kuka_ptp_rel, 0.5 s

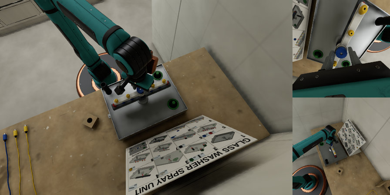R joints -30 -12 108 0 83 -104, 472 240 167, 0 0 -100, -72 -70 0, 43. Camera 725 220 712, -36 6 -93, 29 95 -6

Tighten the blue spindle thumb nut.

PTP_REL {A1 0.07, A2 0.06, A3 -0.03, A4 0.02, A5 0.13, A6 6.29}
GRIP(0.1)
